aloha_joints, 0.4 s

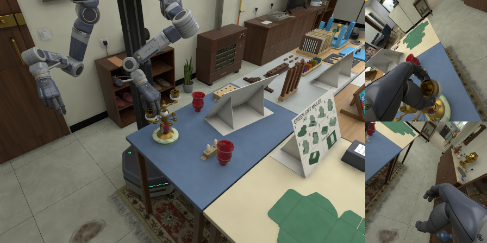R joints 74 32 -47 99 49 -90 -34, 435 -387 307, 1 1 -100, 93 38 1, 60, tips 15 9 124, 24 84 125, 6 84 125, -10 40 66, -21 39 59. L joints -1 86 -122 85 61 -83 137, 455 9 242, 0 0 -100, -77 -64 0, 43, tips 16 -16 125, 24 -74 126, 6 -74 126, -10 -40 64, -21 -39 57. Torso joints 786. Base. Camera 1386 -27 917, -76 16 -63, 20 98 0
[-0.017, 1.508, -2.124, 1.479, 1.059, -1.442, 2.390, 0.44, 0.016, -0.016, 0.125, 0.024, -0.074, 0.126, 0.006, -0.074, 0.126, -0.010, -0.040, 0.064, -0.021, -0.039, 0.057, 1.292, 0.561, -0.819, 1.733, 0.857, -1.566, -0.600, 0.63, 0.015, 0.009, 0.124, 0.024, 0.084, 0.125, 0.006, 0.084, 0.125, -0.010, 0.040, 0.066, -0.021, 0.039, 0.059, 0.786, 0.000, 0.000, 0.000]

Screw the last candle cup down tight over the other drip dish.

[0.223, 1.609, -2.268, 1.731, 0.668, -0.916, 1.922, 0.28, 0.016, -0.033, 0.122, 0.023, -0.065, 0.124, 0.006, -0.065, 0.123, -0.010, -0.040, 0.060, -0.020, -0.040, 0.055, 1.290, 0.562, -0.817, 1.735, 0.856, -1.569, -0.597, 0.63, 0.015, 0.009, 0.124, 0.023, 0.084, 0.125, 0.006, 0.085, 0.125, -0.010, 0.041, 0.065, -0.021, 0.039, 0.059, 0.785, 0.000, 0.000, 0.000]
